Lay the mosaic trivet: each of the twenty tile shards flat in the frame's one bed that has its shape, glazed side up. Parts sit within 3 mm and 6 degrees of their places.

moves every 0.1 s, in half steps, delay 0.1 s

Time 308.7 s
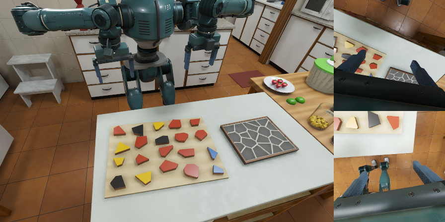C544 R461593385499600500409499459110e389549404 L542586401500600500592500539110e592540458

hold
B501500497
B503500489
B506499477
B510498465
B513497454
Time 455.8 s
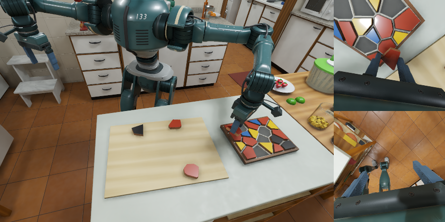C544 R382593405499600500407499536110e345549469 L584624350499600500436499423040e604559423

L599502497500426500500e504506516
L599508497501426499500
L593516497501428499500
L571522499501444499500
L544524500499466499500
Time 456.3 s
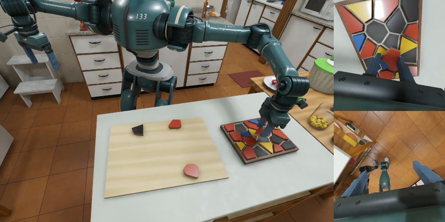C544 R382593405499600500407499536110e345549469 L609627350499600500495500400040e604559424

L520516500499486499500
L507504499500496500500
hold
hold
L499508501500502497500
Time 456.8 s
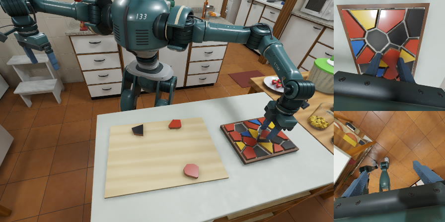C544 R382593405499600500407499536110e345549469 L612629349499600500501500400040e604559424

L499516501500502494500
L500520500
L500518500
L501516501
L500512500
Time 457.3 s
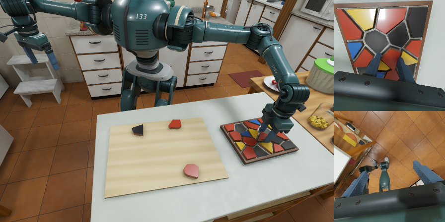C544 R382593405499600500407499536110e345549469 L611633350502600500500500400040e603559423

hold
L500502500500500500506
hold
L500500500
hold
L500498500
L500488500
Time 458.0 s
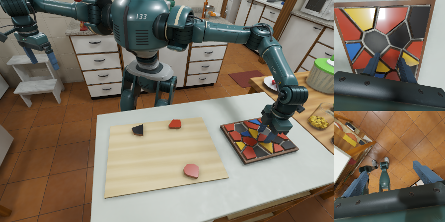C544 R382593405499600500407499536110e345549469 L611634350502600500500500400046e603559423

L499478499
L489474494
L475474488500502500511
L450476476500506500500
L425482464500508500500
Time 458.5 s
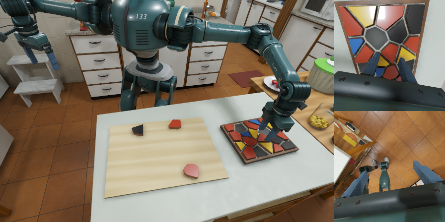C544 R382593405499600500407499536110e345549469 L608629348502600500499500400051e603559422

L401490454501510501500
L390494448501512501500
L384498445500512500500
L383500443499512501500
L383500446500512503500
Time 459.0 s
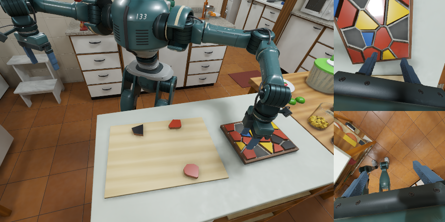C544 R382593405499600500407499536110e345549469 L583626336502600500491500400057e600561410

L383500446501512501500
L383502443500512500500e451508417
L383502443499512501500e441504415
L383506443499512501500
L388514446500510500500
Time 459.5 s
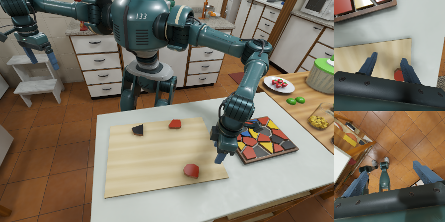C544 R382593405499600500407499536110e345549469 L549627320500600500479500402057e584564384

L416518458500508500500
L448520475499506501500
L476512490
hold
L500500500
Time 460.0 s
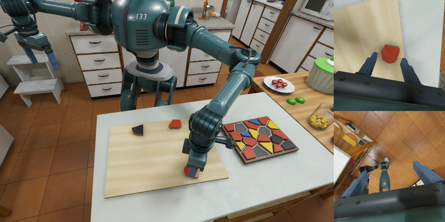C544 R382593405499600500407499536110e345549469 L532631313500600500473500404057e574566375

hold
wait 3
L501502501
hold
hold
hold
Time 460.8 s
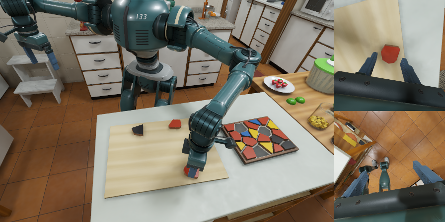C544 R382593405499600500407499536110e345549469 L532631313500600500473500404057e575566376

L501510499
L504520499
L503526500
L500524500
L500516500
L500506500499500499497
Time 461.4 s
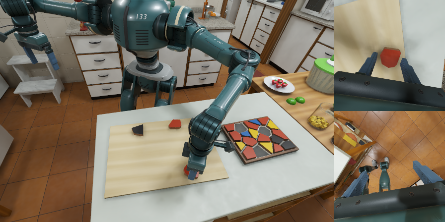C544 R382593405499600500407499536110e345549469 L533636313500600500473500404057e574568375

hold
L500500500500500500497
hold
L500500500500500500497
hold
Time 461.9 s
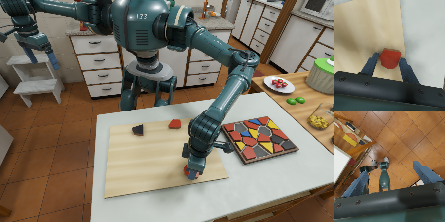C544 R382593405499600500407499536110e345549469 L533636313500600500473500404052e574568375

L499500499499500501497
hold
L500500500500500500497
hold
L500498500
L500488500
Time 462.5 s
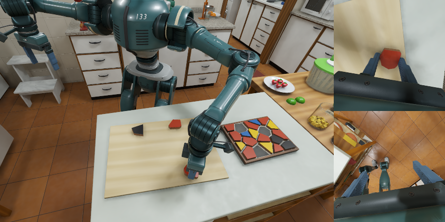C544 R382593405499600500407499536110e345549469 L533636313500600499473499404046e574568375

L501474501
L511460506500506500500
L524456513500516500500
L547458527500530500500
L570466539500544500500
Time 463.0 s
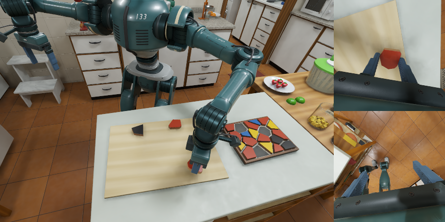C544 R382593405499600500407499536110e345549469 L536628315500600499466499406046e577566378

L591478549500558500500
L603488556500568500500
L610498561503572500500
L610500561501572499500
L609500559500572500500
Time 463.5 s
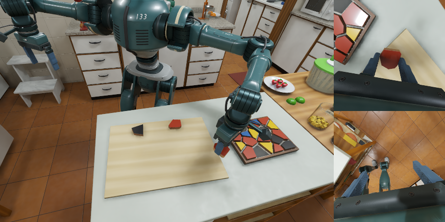C544 R382593405499600500407499536110e345549469 L562624329500600500420500440047e593563395

L609500559500572500500
L609500559500572500500
L607500561500572500500e525494576
L610500561501572499500e519500570
L609504559501572499500
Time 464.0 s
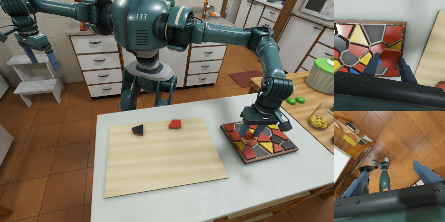C544 R382593405499600500407499536110e345549469 L592624344500600499400500501047e602560417

L609510559500572500500
L605516558500568500500
L580520543500552500500
L550522527500534500500
L522516512500518500500
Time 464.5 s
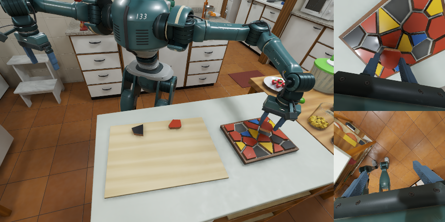C544 R382593405499600500407499536110e345549469 L617628358500600500416500554047e604559431

hold
hold
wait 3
L499500499
hold
hold
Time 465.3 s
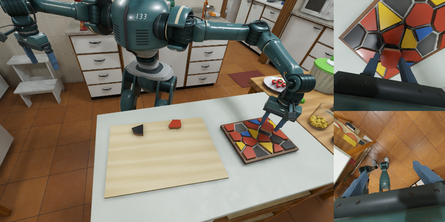C544 R382593405499600500407499536110e345549469 L618629359500600500418500558047e605559432

hold
L500506500499500499500
L500514500497500497500
L501518501
L501516501
L500514500
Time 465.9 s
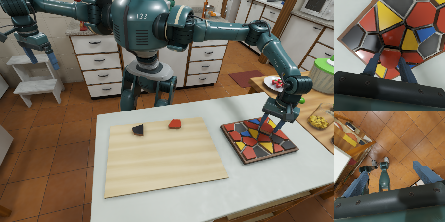C544 R382593405499600500407499536110e345549469 L618631359501600499418501558047e605559432

L500512500
hold
L500504500500500500506
hold
hold
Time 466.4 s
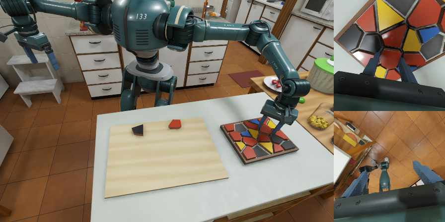C544 R382593405499600500407499536110e345549469 L619634359501600499418501558047e604559431

hold
hold
hold
L500498500
L500488500
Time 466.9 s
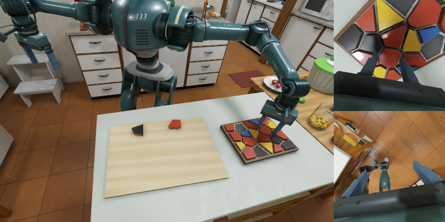C544 R382593405499600500407499536110e345549469 L619634359501600499418501558053e604559431

L499476501e501506510
L487472501
L472474502500498500506
L446480504
L422482505500498500500
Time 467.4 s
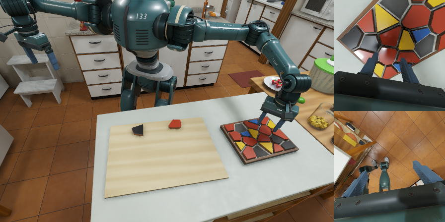C544 R382593405499600500407499536110e345549469 L614628359501600499418502557059e605559434

L397488507501498501500
L382494507501496501500e500502497
L375500508501496501500e500506492
L374500507501496501500e500504480
L375500508501496501500e499504467
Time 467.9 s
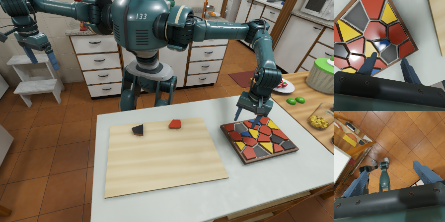C544 R382593405499600500407499536110e345549469 L585626361501600499416501555059e605559433

L374500507501496501500
L375500508
L375500508501496501500
L375502508
L375504508500496500500
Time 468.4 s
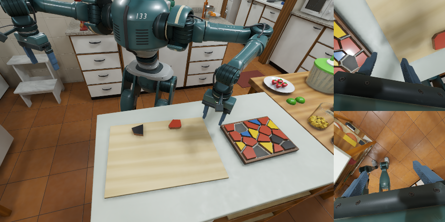C544 R382593405499600500407499536110e345549469 L552626363500600500415500552059e602560416

L375508508500496500500
L382512507501496501500
L411518505501496501500
L443520504
L474514502
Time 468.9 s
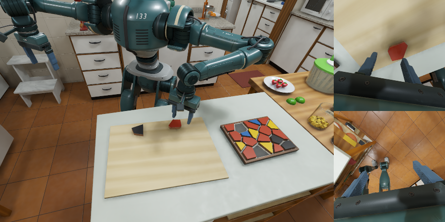C544 R382593405499600500407499536110e345549469 L523629365500600500413500549059e592564393

hold
hold
hold
hold
hold
hold
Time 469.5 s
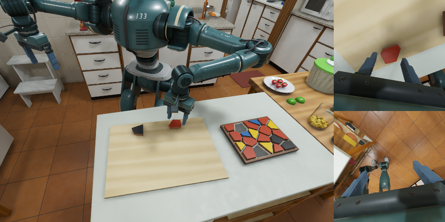C544 R382593405499600500407499536110e345549469 L521631365500600500413500549059e591564393

hold
L500510500497500500500
L499522499
L499528499
L500526500
L500516500
L500506500500500500497
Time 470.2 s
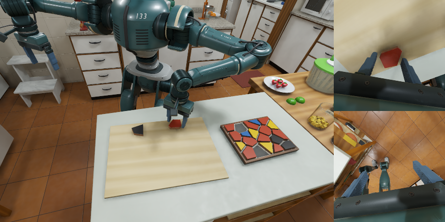C544 R382593405499600500407499536110e345549469 L521636365500600499413500549059e591566392

hold
L500500500500500500497
hold
L500500500500500500497
hold
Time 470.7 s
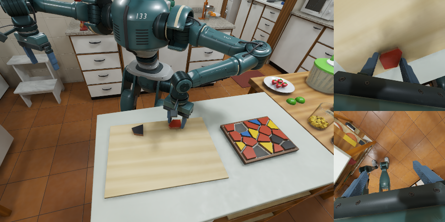C544 R382593405499600500407499536110e345549469 L521636365500600499413500549050e590566392

L500500500500500500497
hold
L500498500500500500497
L500488500
L503474500
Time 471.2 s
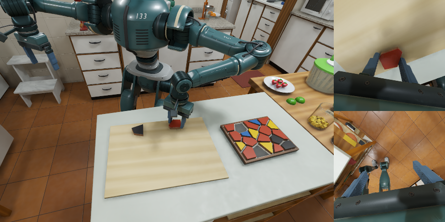C544 R382593405499600500407499536110e345549469 L521636365500600499413500549048e590566392

L514460500500498500500
L528454501500496500500
L554458499500494500500
L581466498500492500500
L605478497500488500500e544484596
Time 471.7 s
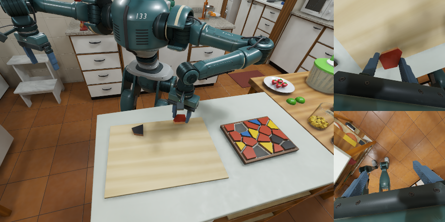C544 R382593405499600500407499536110e345549469 L527627365500600499412501547048e595563399

L619488497500486500500e538490604
L626496496501486501500e529494600
L627498495501488501500e519494590
L629502496501486499500e512494577
L629504496501486499500e506492561
